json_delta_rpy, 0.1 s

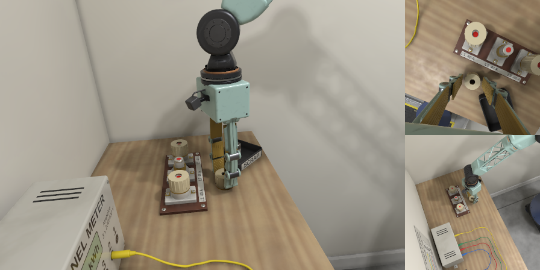R 909 -196 44, 0 0 -100, 28 -96 0, 64. Camera 985 364 421, -4 -90 -43, -100 8 -6

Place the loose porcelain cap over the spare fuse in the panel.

{"arm": {"position": {"x": 0.0, "y": 0.0, "z": -2.0}, "rotation": {"roll": 0.0, "pitch": -0.1, "yaw": 0.4}}}
